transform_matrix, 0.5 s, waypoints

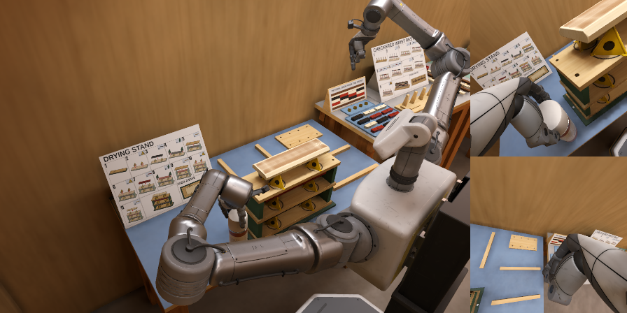R 471 -446 503, -20 18 -96, 72 -64 -26, 0, tips 22 47 87, 19 52 134, 7 47 81, -11 44 71. L 431 227 195, -15 -10 -98, -95 30 11, 57, tips 13 -15 134, 26 -87 135, 7 -89 136, -12 -80 131. Base. Camera -141 785 1085, 57 -54 -62, -70 -72 -1
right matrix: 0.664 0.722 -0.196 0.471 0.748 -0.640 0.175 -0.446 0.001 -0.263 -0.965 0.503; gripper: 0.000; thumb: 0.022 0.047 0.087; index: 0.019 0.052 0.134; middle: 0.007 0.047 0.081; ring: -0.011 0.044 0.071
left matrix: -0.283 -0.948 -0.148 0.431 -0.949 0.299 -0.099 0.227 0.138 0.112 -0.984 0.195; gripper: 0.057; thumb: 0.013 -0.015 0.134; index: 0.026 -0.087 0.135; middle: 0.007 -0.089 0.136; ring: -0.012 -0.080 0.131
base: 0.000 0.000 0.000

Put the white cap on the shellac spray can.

right matrix: 0.664 0.722 -0.195 0.471 0.748 -0.640 0.176 -0.446 0.002 -0.263 -0.965 0.503; thumb: 0.022 0.048 0.087; index: 0.018 0.051 0.135
left matrix: -0.283 -0.948 -0.148 0.431 -0.949 0.299 -0.099 0.228 0.138 0.112 -0.984 0.193; gripper: 0.051; thumb: 0.013 -0.014 0.134; index: 0.026 -0.088 0.135; middle: 0.007 -0.090 0.136; ring: -0.012 -0.081 0.131
